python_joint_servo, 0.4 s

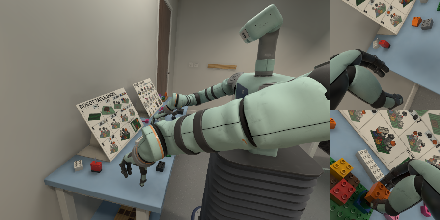R joints 53 38 -52 112 60 -103 98, 493 -79 75, 0 3 -100, 100 9 0, 26, tips 12 19 104, 17 56 106, 3 57 105. L joints 104 102 -122 117 96 -25 15, 444 372 132, 1 -1 -100, -91 42 -1, 46, tips 13 -10 104, 18 -68 105, 4 -69 105. Torso joints 257. Base. Camera 291 714 483, 19 -92 -33, -97 -22 5
right.servo_j([0.924, 0.667, -0.910, 1.959, 1.050, -1.797, 1.704])
right.gripper.move(0.026)
right.move_thumb(0.012, 0.019, 0.104)
right.move_index(0.017, 0.056, 0.106)
right.move_middle(0.003, 0.057, 0.105)
left.servo_j([1.818, 1.782, -2.130, 2.042, 1.673, -0.440, 0.264])
left.gripper.move(0.046)
left.move_thumb(0.013, -0.010, 0.104)
left.move_index(0.018, -0.068, 0.105)
left.move_middle(0.004, -0.069, 0.105)
torso.move(0.257)
base.move(0.000, 0.000, 0.000)

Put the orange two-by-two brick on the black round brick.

right.servo_j([0.907, 0.664, -0.920, 1.950, 1.018, -1.770, 1.691])
right.gripper.move(0.011)
right.move_thumb(0.015, 0.048, 0.094)
right.move_index(0.017, 0.037, 0.098)
right.move_middle(0.004, 0.048, 0.101)
left.move_thumb(0.013, -0.009, 0.104)
left.move_index(0.018, -0.069, 0.105)
